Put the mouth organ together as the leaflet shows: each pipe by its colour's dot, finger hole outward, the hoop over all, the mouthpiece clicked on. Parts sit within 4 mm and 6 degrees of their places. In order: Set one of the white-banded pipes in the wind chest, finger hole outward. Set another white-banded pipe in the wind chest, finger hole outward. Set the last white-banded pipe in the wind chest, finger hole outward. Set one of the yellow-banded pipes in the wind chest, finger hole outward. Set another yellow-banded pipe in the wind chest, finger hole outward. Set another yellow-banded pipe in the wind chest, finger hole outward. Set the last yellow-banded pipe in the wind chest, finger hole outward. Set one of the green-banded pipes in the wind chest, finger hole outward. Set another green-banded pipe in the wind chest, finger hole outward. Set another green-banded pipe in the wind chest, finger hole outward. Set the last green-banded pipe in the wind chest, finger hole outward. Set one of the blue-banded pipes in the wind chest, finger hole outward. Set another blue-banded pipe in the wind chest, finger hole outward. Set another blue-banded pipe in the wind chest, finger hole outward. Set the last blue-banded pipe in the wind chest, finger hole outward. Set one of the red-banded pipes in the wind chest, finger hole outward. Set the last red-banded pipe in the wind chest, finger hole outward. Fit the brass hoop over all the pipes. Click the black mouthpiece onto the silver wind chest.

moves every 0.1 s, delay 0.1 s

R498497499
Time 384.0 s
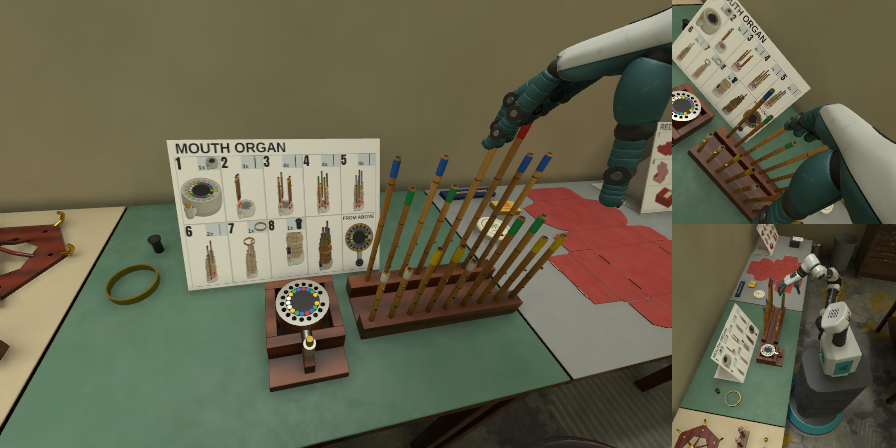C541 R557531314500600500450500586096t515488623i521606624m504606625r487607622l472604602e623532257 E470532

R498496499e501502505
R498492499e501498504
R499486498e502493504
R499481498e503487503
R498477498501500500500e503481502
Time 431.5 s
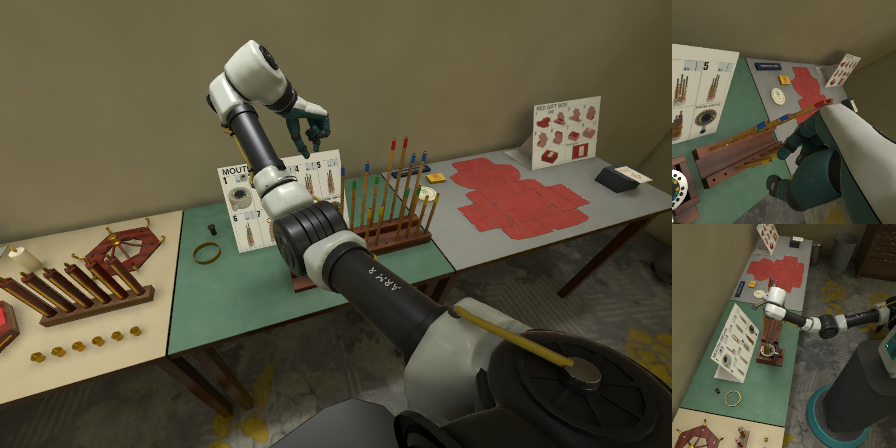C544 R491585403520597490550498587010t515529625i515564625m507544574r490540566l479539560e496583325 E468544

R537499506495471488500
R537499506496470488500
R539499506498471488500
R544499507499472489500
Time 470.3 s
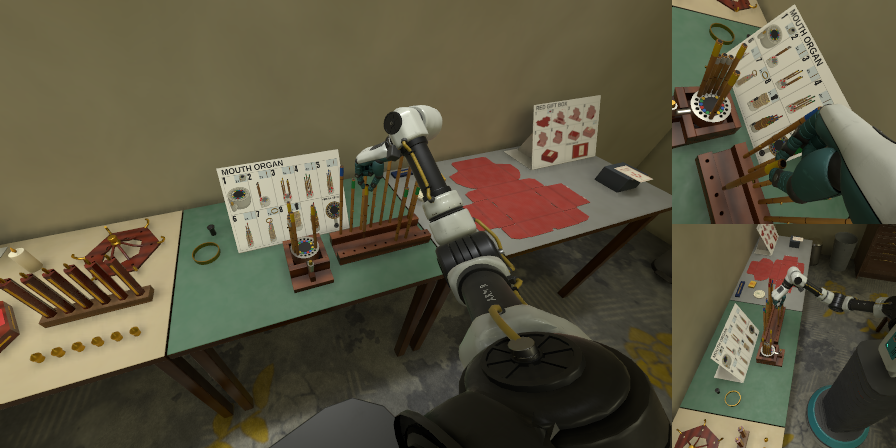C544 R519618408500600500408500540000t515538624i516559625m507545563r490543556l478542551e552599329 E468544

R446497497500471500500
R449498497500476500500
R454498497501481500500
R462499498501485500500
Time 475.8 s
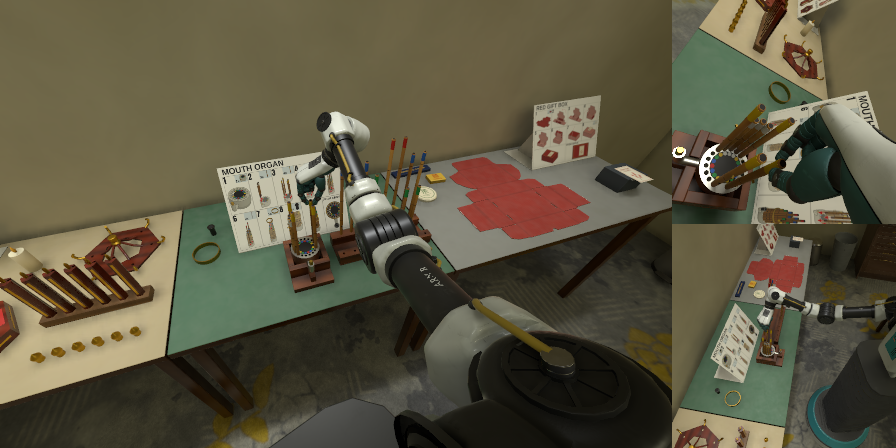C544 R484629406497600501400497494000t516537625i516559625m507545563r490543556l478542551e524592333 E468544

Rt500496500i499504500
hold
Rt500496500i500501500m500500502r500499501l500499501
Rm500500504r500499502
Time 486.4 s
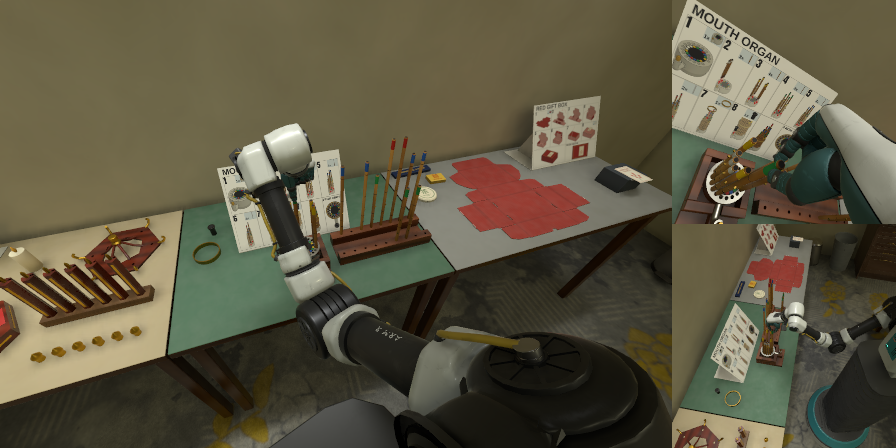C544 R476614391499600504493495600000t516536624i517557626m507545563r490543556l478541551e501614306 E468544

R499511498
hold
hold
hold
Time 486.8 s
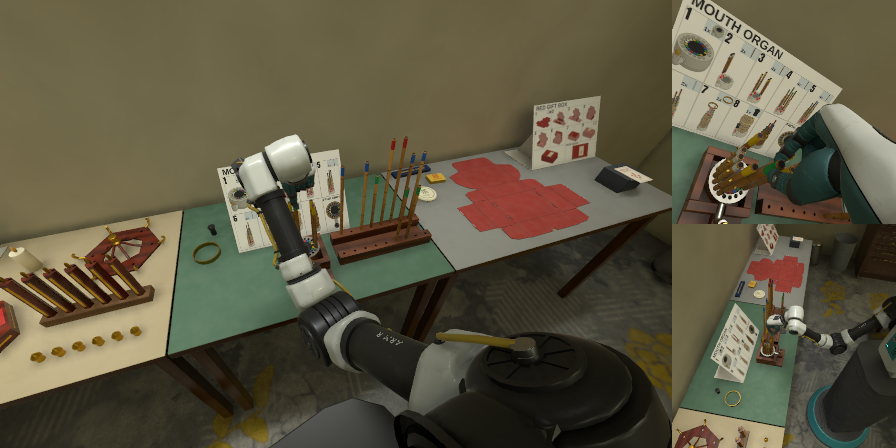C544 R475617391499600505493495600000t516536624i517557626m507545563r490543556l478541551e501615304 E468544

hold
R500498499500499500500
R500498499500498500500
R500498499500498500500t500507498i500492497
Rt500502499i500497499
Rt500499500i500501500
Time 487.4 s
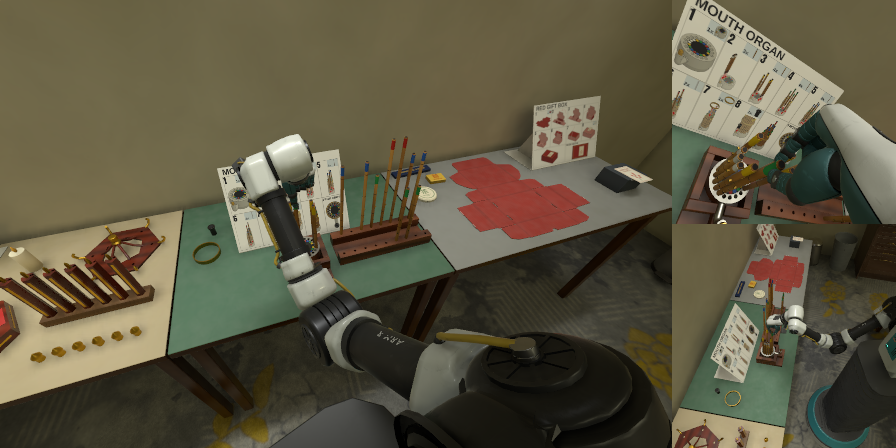C544 R475617392499600504491496600001t516535624i516557626m507545563r490543556l478541551e502615305 E468544

Rt500497500i500503500
Rt500495500i500505500
Ri500506500m500499505r500500503l500499501
Rt499498500i499504500m500499504r500499504l501498505
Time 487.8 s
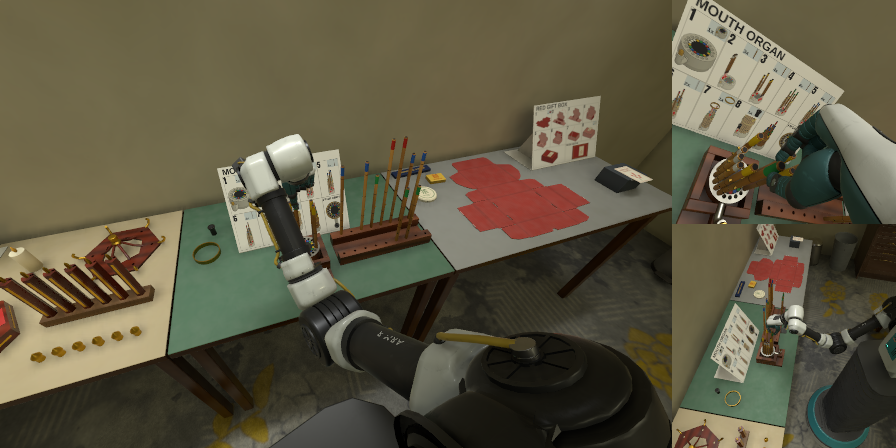C544 R475617392499600504491496600008t516530624i516562626m507544564r490542557l478541552e502615305 E468544

Rt499500500i499501500m500499507r500498507l500499504
R500496498t499499500i499501500
R500486498m499501504r500501503l500500502
R502476499500501500500m499500502r500500502
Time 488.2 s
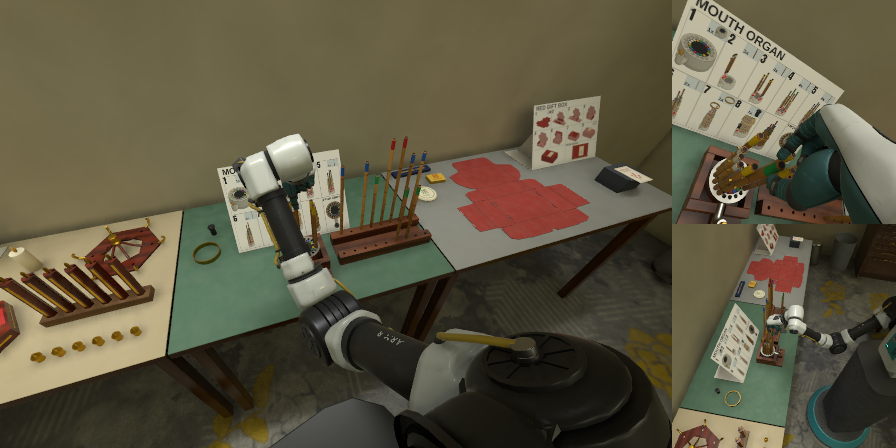C544 R476616391499600504491496600010t515529624i515564626m507544571r490541564l478540556e501615305 E468544

R513475506500508504500m500500502r500500502
R526482513500516509500m500500502l501500502
R538493518500522512500m500500502r500499501
R541500520501524514500m500500502
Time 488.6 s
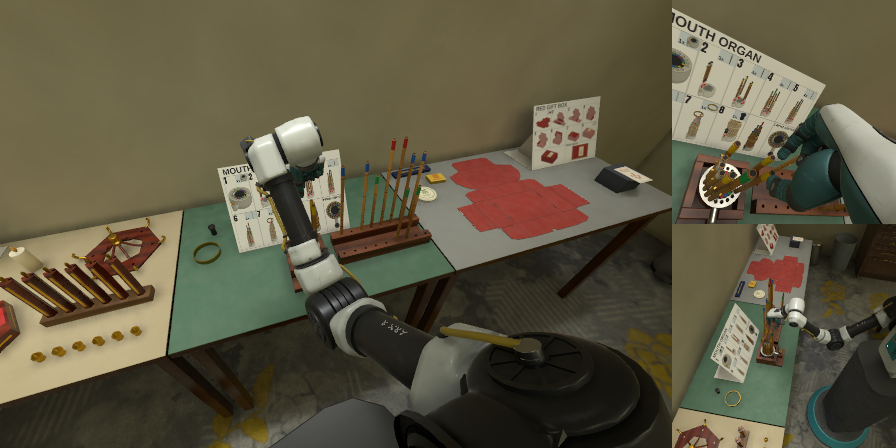C544 R484609396490599505510496599010t515529624i515565626m506544573r490541566l479540558e507613312 E468544

R542505520502526514500l500500501
R542506520504527514500
R541505519505526513500
R542505519506526513500
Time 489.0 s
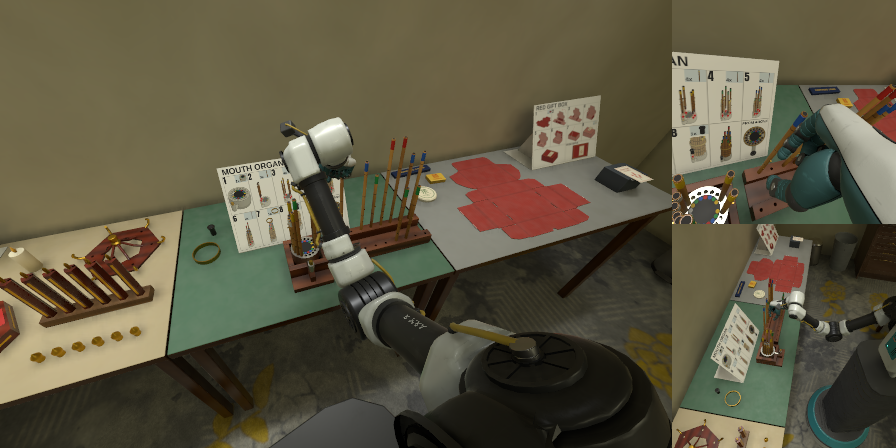C544 R500612405475596515544497590010t515529624i515565626m506543574r490540566l478540559e521615315 E468544

R541505519508527512500
R541506518509527511500
R540506518510527511500
R539506518510526510500
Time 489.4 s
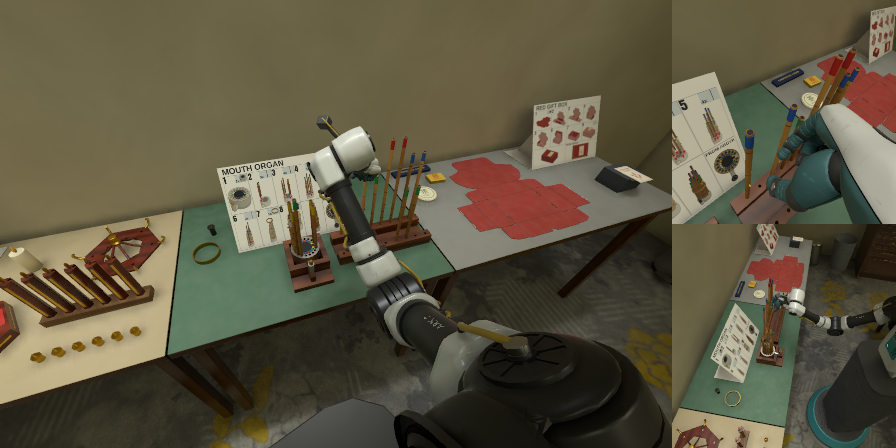C544 R516614414469588536573498568010t515529624i515565626m506543574r490540566l478540559e533617316 E468544

R538506518511526509500
R537505518512525508500
R533506516511523506500
R527507515510520504500
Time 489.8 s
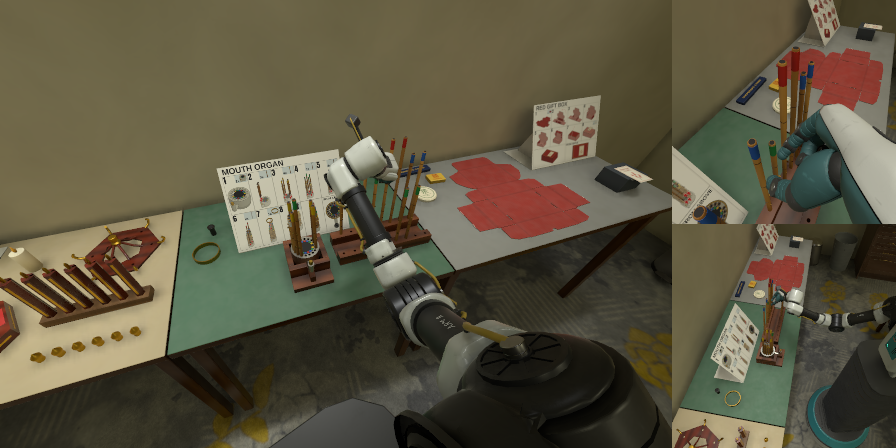C544 R530617423475578557592500540010t515529624i515565626m506543574r490540566l478540559e539617316 E468544

R516509513507514502500
R507511511504507501500
R501508506
R500502501501501500500
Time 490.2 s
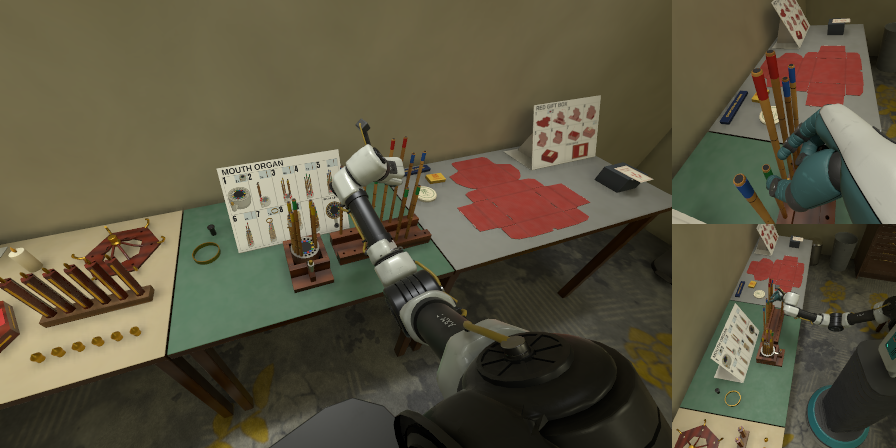C544 R535621428481574565596500528010t515529624i515565626m506543574r490540566l478540559e539616317 E468544

hold
hold
hold
R499504503
R498510508
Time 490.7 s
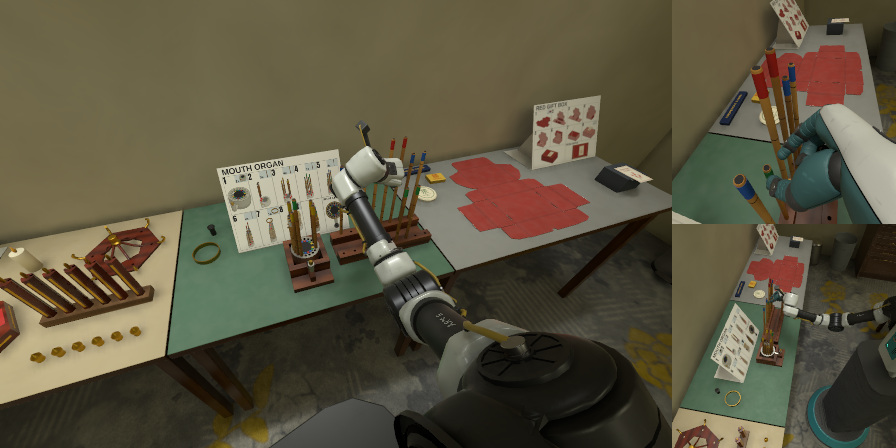C544 R535621428482573566596500527010t515529624i515565626m506543574r490540566l478540559e538616317 E468544

R498513510500500501500
R498511509t500505500i501493500
R498506504
Rt500505500i501493500
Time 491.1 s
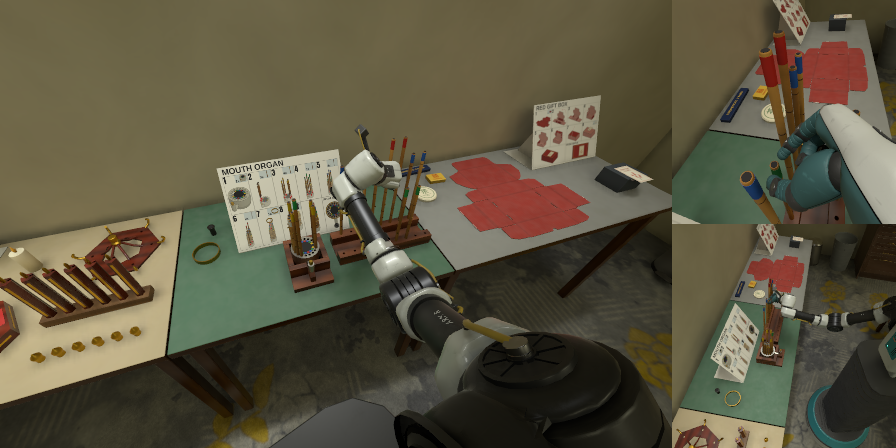C544 R535627432481573565596501527006t515531624i516561626m506543574r490540566l478540559e536615318 E468544

Rt500505500i501493500
R500498498t500505500i501493499
Rt501504499i501494498m500500499
Rt501508497i501491496m500500497r500501498l500500498
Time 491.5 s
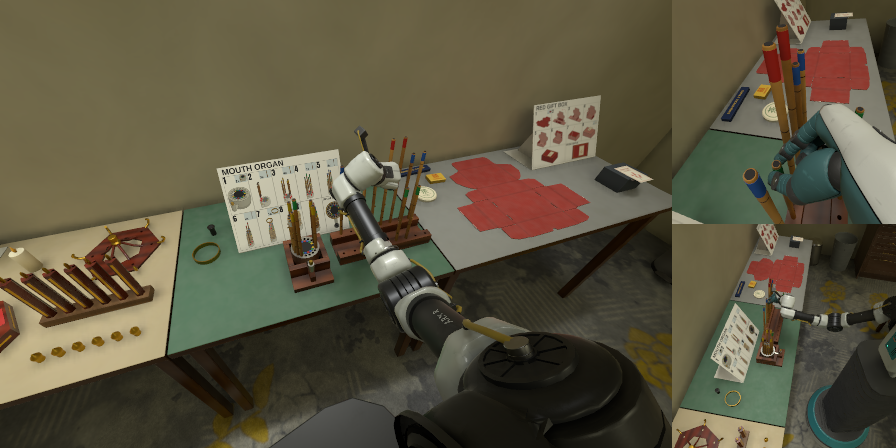C544 R534627432481573565596501527001t515534625i516556627m506543574r490540566l478540559e536615318 E468544

Rt501510496i501490496r500500497l501500497
R500496499t501512496i502489496m500500497r500500497
R500485499m500500497r500500497l501501498
R500472498t501511497m500500497r500500497l500500498
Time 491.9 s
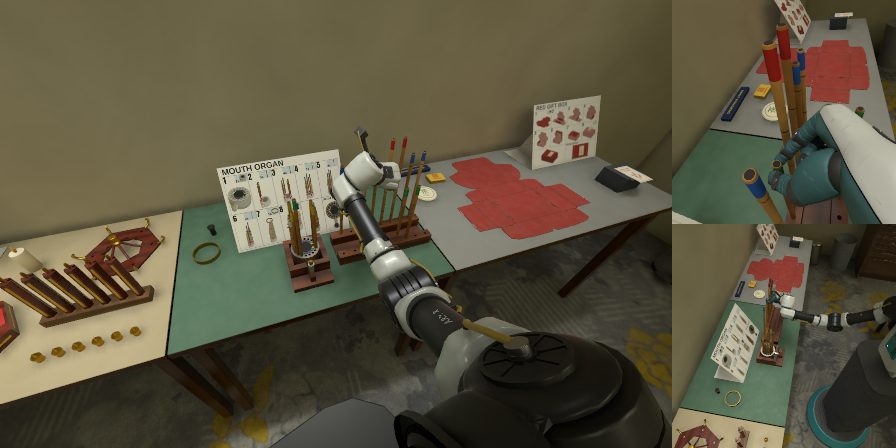C544 R534627432481573565596501527000t515535624i516556626m506544571r490540563l479540556e536615318 E468544

R500462497
R499458495500499500500m500500497r500500497l500500498
R497459487500498499500
R495466479500497499500m500500497r500501497l500501498
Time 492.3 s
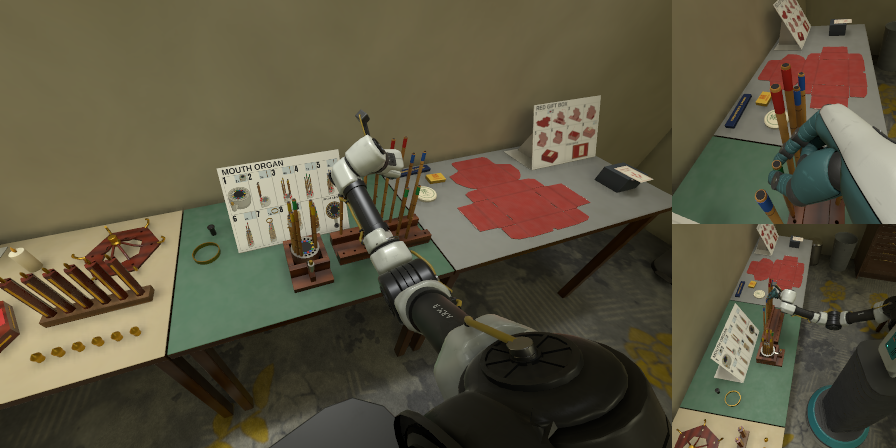C544 R534613431481573565596501528000t515535624i517556626m506544567r490540559l479540554e536612321 E468544

R487478474500496500500
R479488473500495500500m500500497l500501498
R472496467500493500500m500501498r500501499
R468498459500492500500
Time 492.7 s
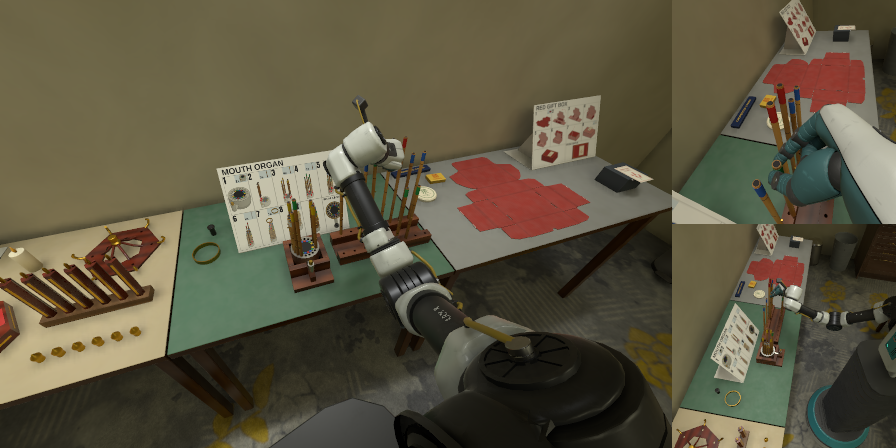C544 R528605422477573564594500533000t515535624i517556626m507544564r490541557l478541552e535616317 E468544

R461499455500491500500
R454498455500490500500r499501499
R448498458500490500500
R448498463500491500500
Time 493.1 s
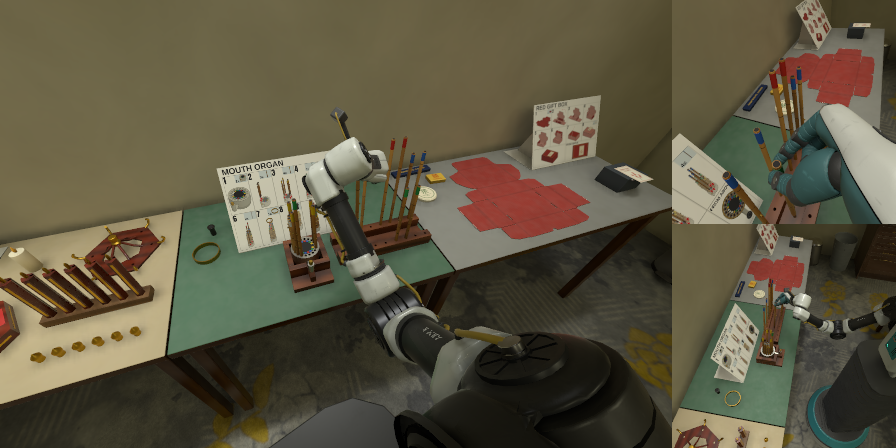C544 R513605405470573561589500545000t515535624i517556626m507545563r490542556l478541551e524624306 E468544

R451498472500492500500
R456499479500493500500
R464500484500495501500
R470500486500495501500
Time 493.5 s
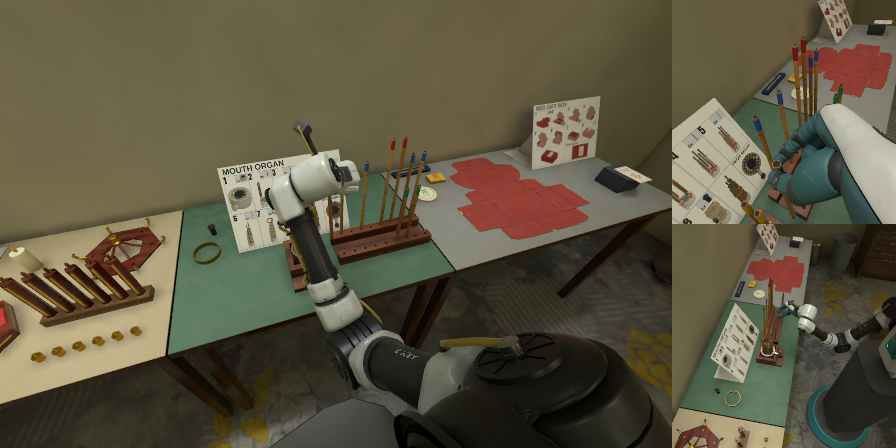C544 R495605395464573558584500554000t515535624i517556626m506545563r490542556l478541551e508625296 E468544

R477501492
R482502498500498500500
R488501501500499500500
hold
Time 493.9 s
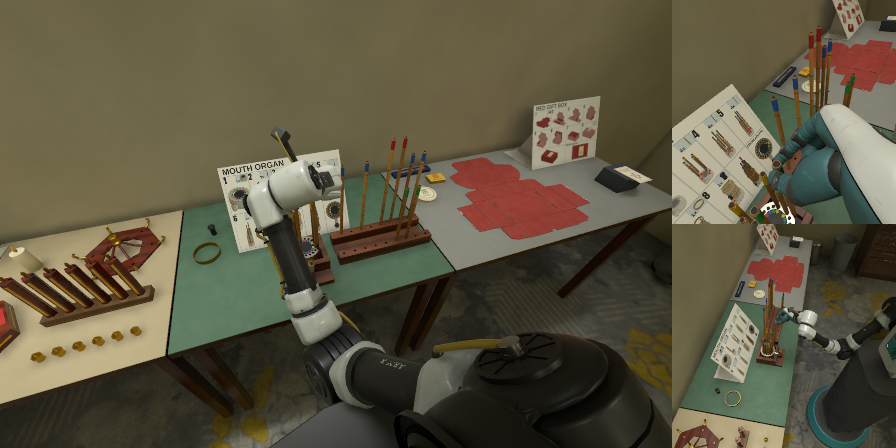C544 R486607392461573556582500557000t515535624i517556626m507545563r490542556l478541551e503623293 E468544

hold
hold
R501499500
R501500502499500500500t503511497r500501500
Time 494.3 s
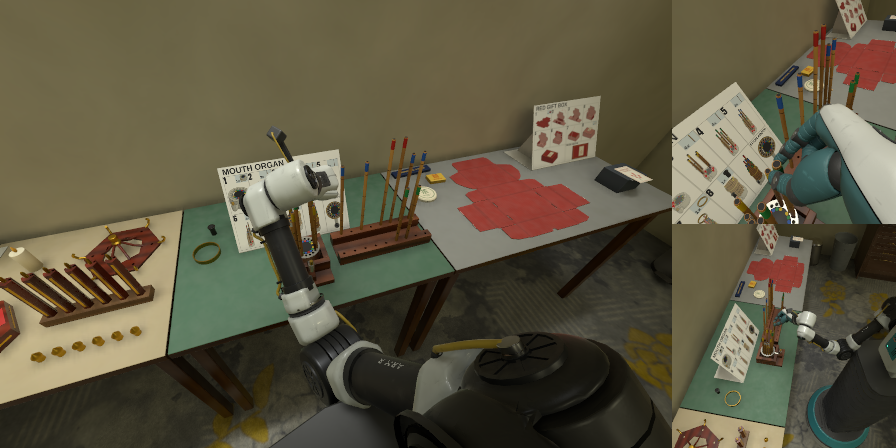C544 R485607393461573556582500557000t515535624i517556626m506545563r490542556l478541551e503623293 E468544

R501501503
R501500503499500501500
R501500503
R501500503499501501500
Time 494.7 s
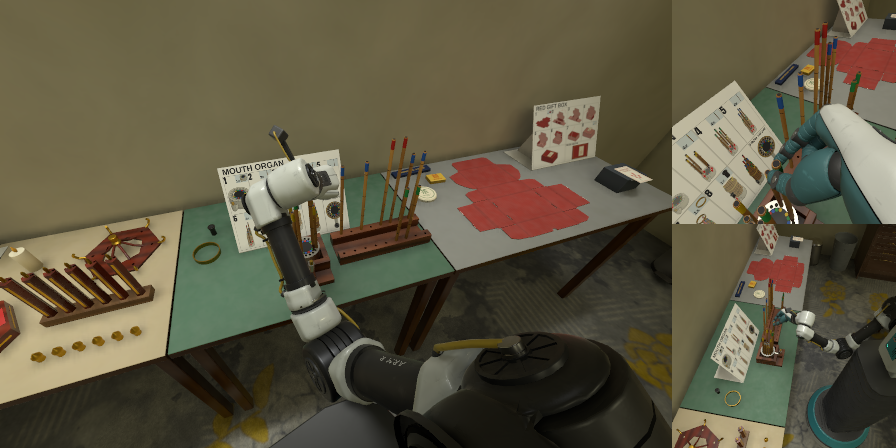C544 R486608394460574555582502557000t516535625i517556626m507545563r490543556l478541551e504623295 E468544

R501501503
R501500503499500501500
hold
hold
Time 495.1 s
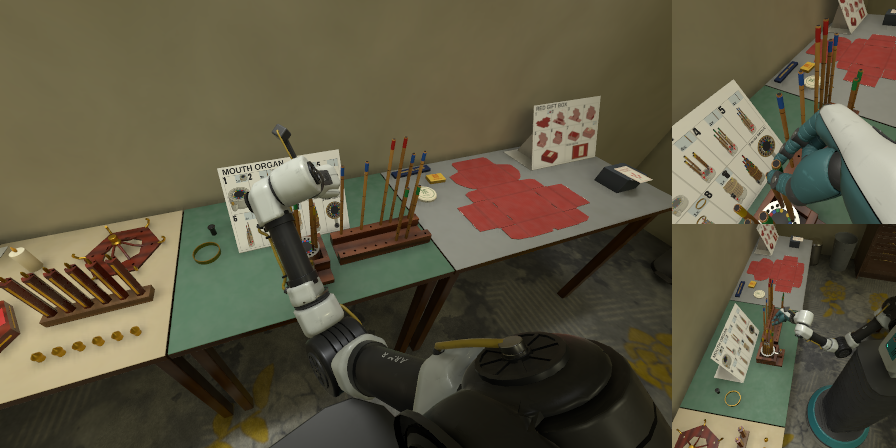C544 R486608396460574554582504557000t516535625i517556626m507545563r490543556l478541551e505623297 E468544

hold
R499498498500500499500
R499498498501500498500
hold
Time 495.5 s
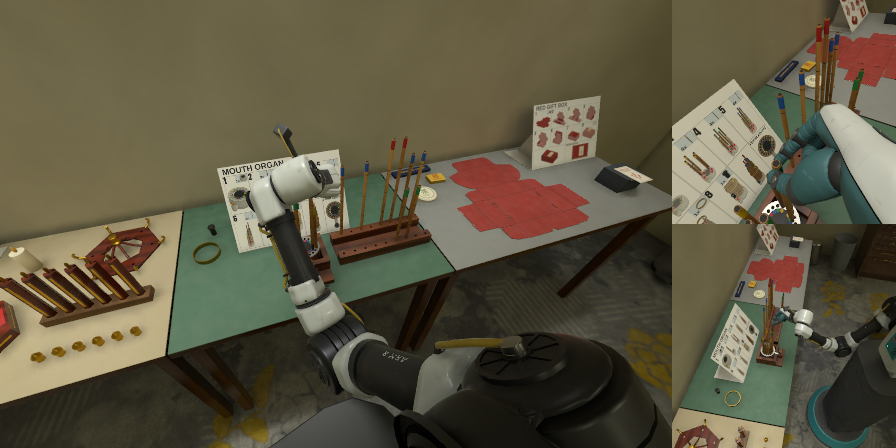C544 R486608396460574554582503557000t516535625i517556626m506545563r490543556l478541551e505623297 E468544

R500498497
R500498497501500499500
R500498498501500498500
hold
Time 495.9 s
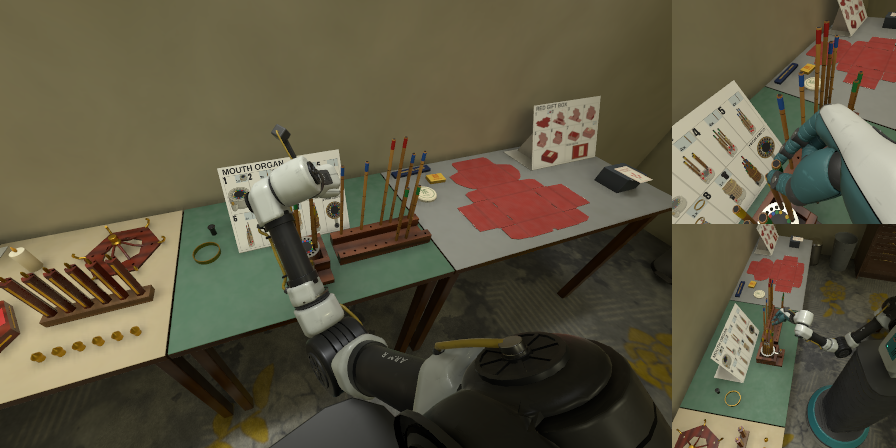C544 R486608396462574555582501557000t516535625i517556626m506545563r490543556l478541551e505623296 E468544

hold
hold
R499499498
R499500498
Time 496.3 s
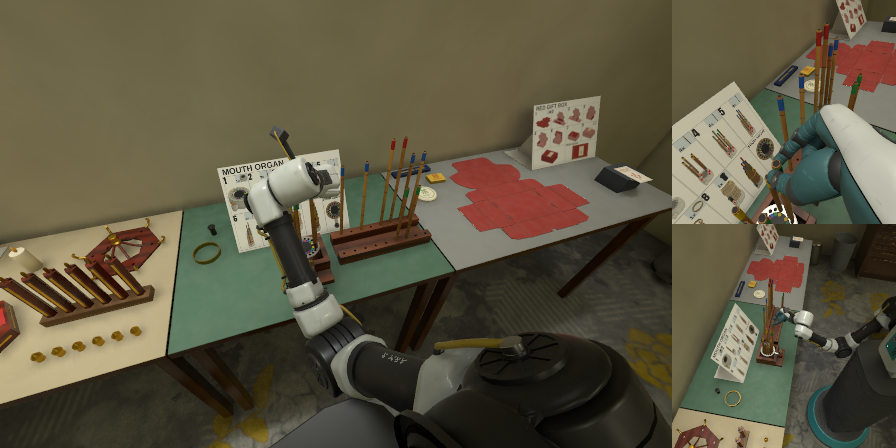C544 R486608396462575555582500557000t516535625i517556626m506545563r490543556l478541551e504623296 E468544

R500502499
R500502499
hold
hold
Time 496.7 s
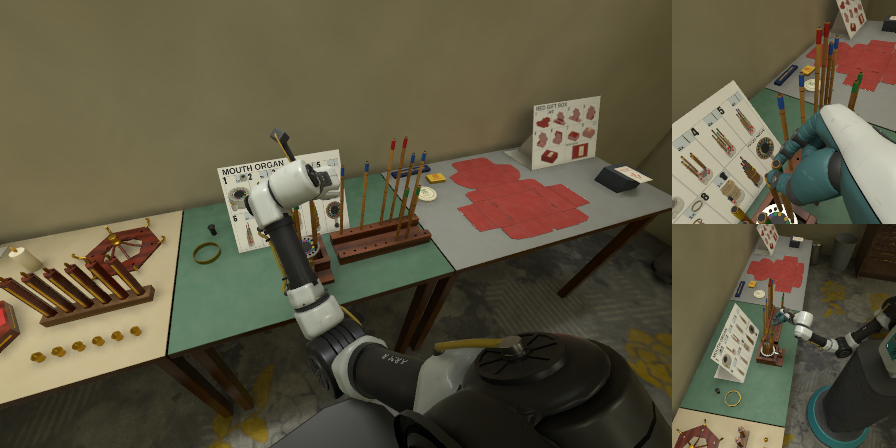C544 R486610396462575555582500557000t516535625i517556626m506545563r490543556l478541551e505623295 E468544

hold
R500506498t501511497
R500513498
R500518498500501500500
R499516498
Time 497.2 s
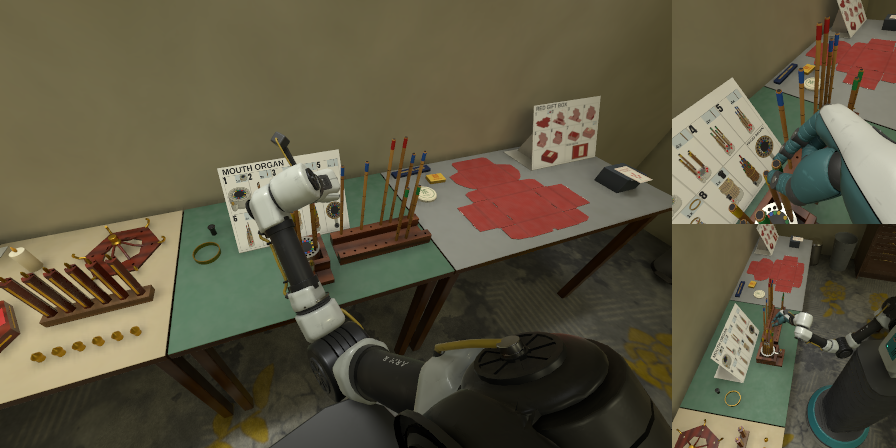C544 R486613396462575555582500557000t516535625i517556626m506545563r490543556l478541551e506625294 E468544

R499511498
hold
hold
hold
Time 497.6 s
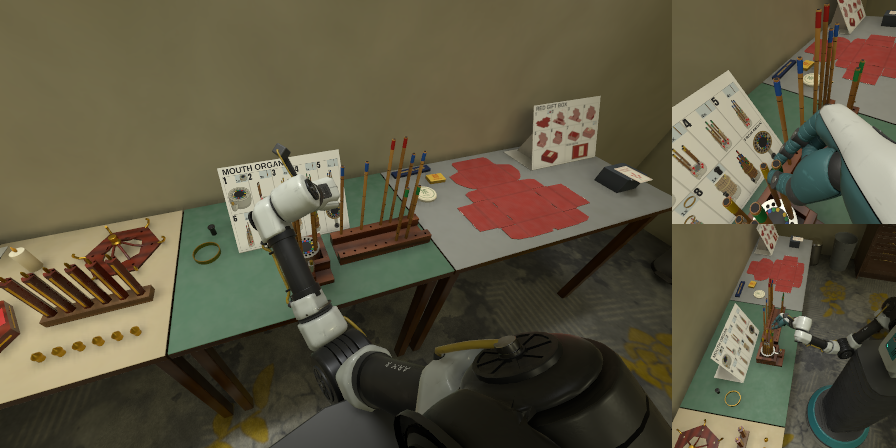C544 R486617396463575555583500556000t516535625i517556626m506545563r490543556l478541551e507626292 E468544

Rt500506498i500495498
Rt499500500i500499500
Rt500498500i500502500
Rt500496500i500504500
Rt500495499i499507499m500500502r500499502l500499501
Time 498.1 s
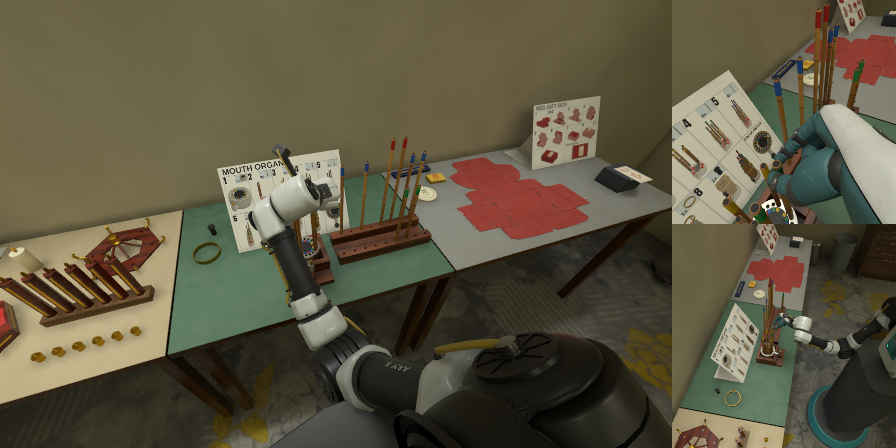C544 R486617396463575555583500556004t515532625i517558626m507545563r490543556l478541551e507626292 E468544

Rm500499505r500498504l500499504
Rt500499500i499503500m500499503r500499503l500499503
Rt500501500m500499506r500499506l501499505
R500491497t500500501i500501500m500500505l501499504
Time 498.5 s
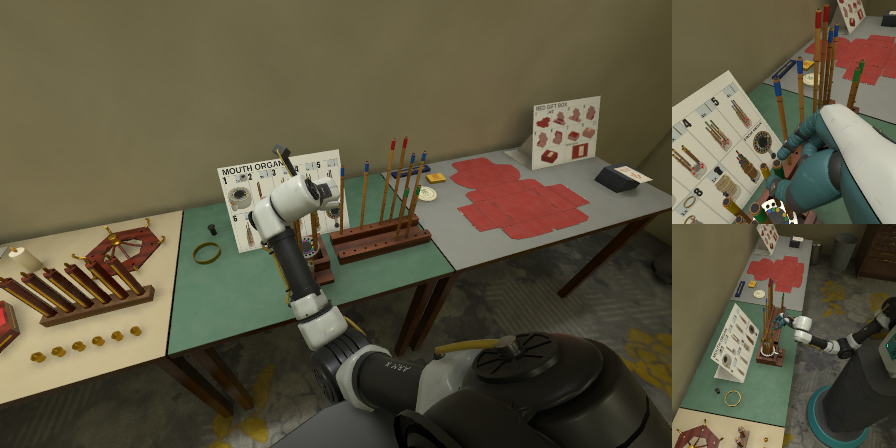C544 R486617396463575555583500556009t515530624i515564626m507543568r490541561l478540555e507626292 E468544

R502478495m500500505r500499505l501499504
R500470494498494498500r500500502
R496473495493483495500m500500502r500500502
R492483496489475491500r500500501
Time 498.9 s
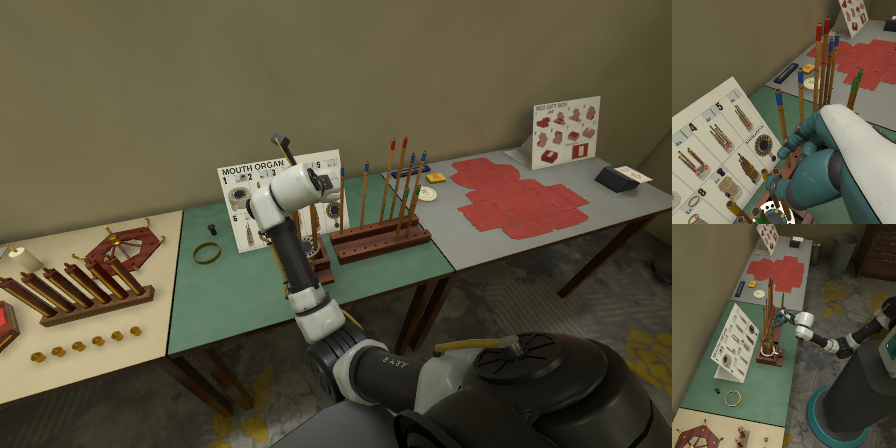C544 R486609394460578549577500563010t515529625i516565625m507543573r490540566l479539559e506623296 E468544

R490489496488471488500t500500499
R488493496489470486500
R487494496491469485500
R487495496493470485500
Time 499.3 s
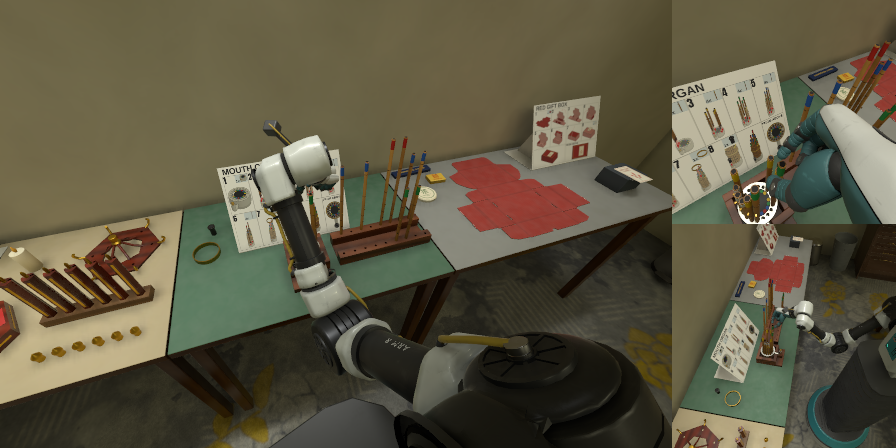C544 R482607392462590520546500589010t515529624i516565625m507543574r490540566l479539559e507618305 E468544

R488496495495473486500
R489500496496479489500
R491507497498487492500
R493509498499493496500
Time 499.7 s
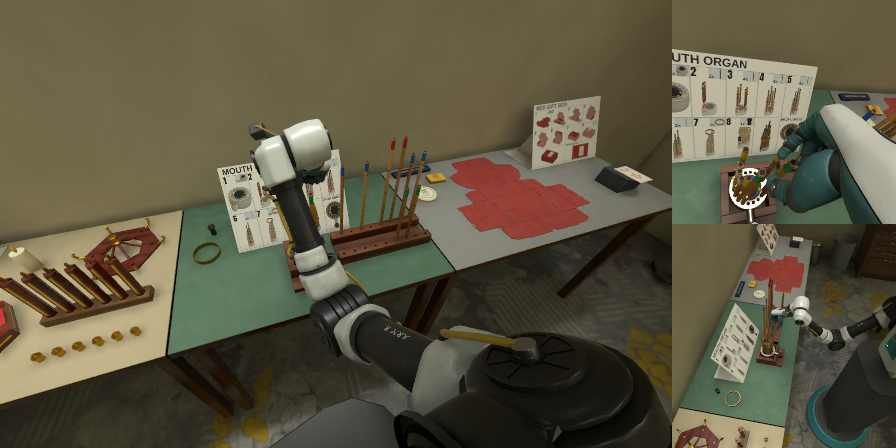C544 R478608391473596505518500598010t515529624i516565625m507543574r490540566l479539559e506615308 E468544

R496506498
hold
hold
hold
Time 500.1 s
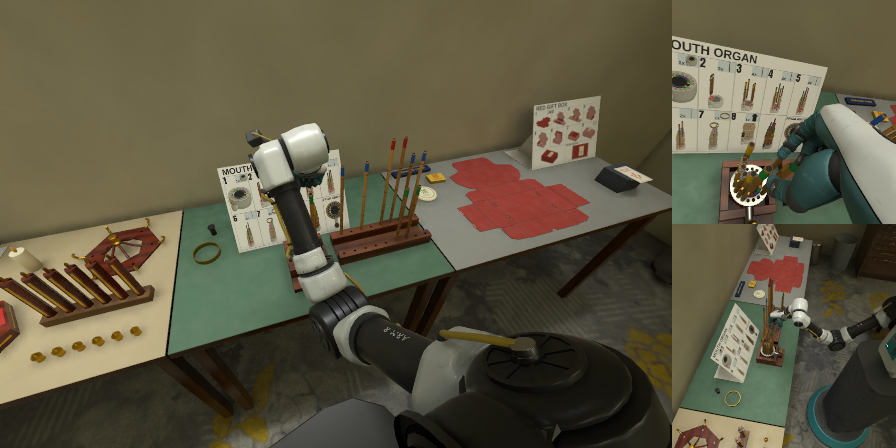C544 R477610391474596504516501599010t515529624i516565625m507543574r490540566l479539559e506616307 E468544

R498505499
R496513500501500499500
R495518500
R496515500
R498509499
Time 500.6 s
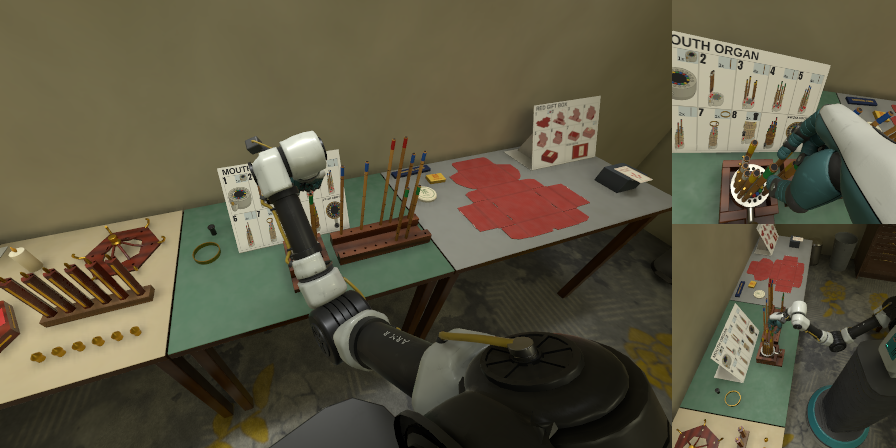C544 R476615391475597504516500599010t515529624i516565625m507543574r490540566l479539559e506618305 E468544

hold
hold
Rt500504500i500495500
hold
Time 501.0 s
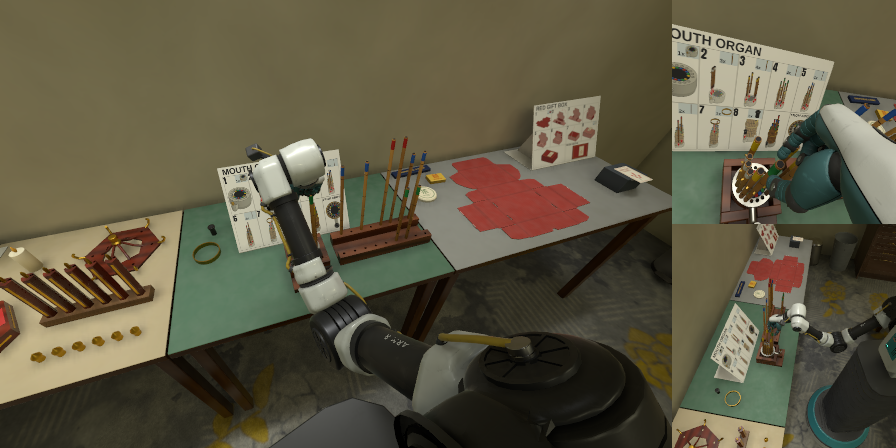C544 R476617391475597504516500599010t515529624i516565626m507543574r490540566l479539559e506618304 E468544

Rt500504500i500495500
Rt500503500i501494500
Rt500503500
Rt500503500i501494500
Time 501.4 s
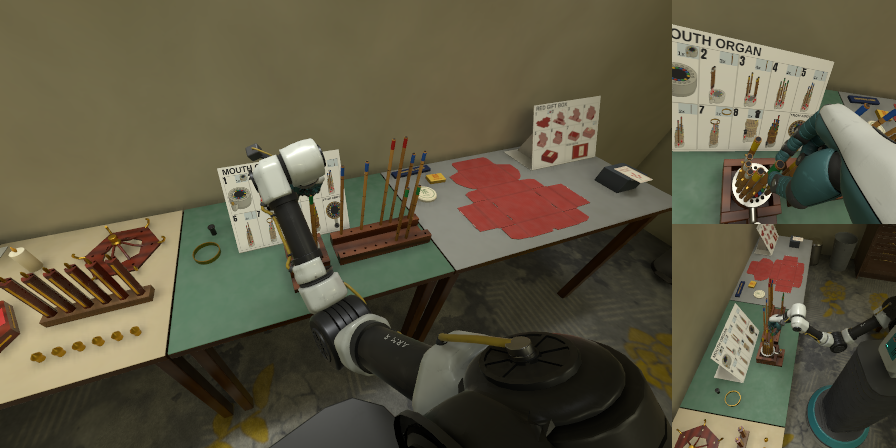C544 R476617391475597504516500599002t515534624i516558626m507543574r490540566l479539559e506618304 E468544

Rt500502499i500496498
Rt501507498i501492497m500500498r500500498l500501498
R499498499500499500500t501509497i501492496m500500497r500500497l501500497
R499498499500497500500t501510497i502491497m500500497r500500497l501500497
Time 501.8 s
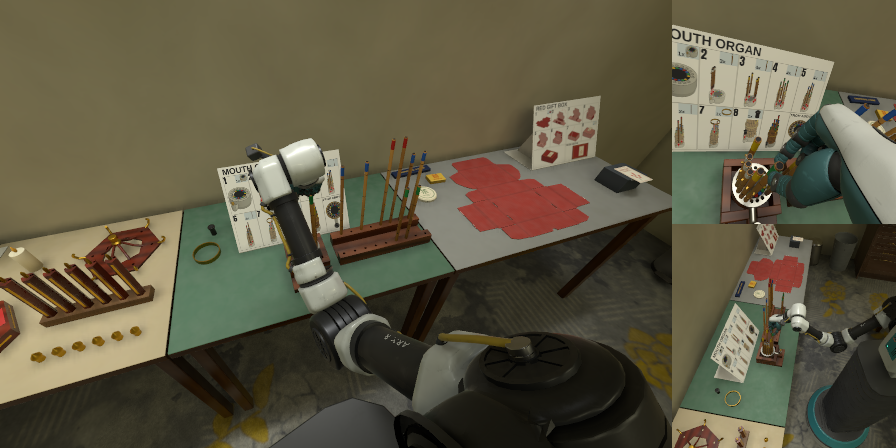C544 R476617391475597504516500599001t515534624i516556625m507543573r490540565l479539558e506618304 E468544

R500498499500494500500m500500497r500500497l501501498
R500498499500493500500i501491497m500500497r500500497l501500498
R500498499500493500500m500500497r500500497l500500498
hold
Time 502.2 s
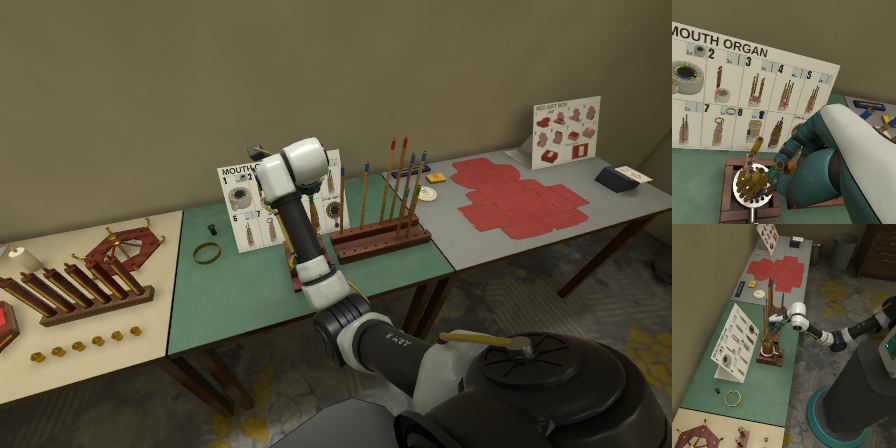C544 R476617391474597502508500600000t515535624i516556625m507544569r490540561l479540555e508618306 E468544

Rm500500497r500501497l500500498
hold
Rm500500497r500501498l500501498
hold
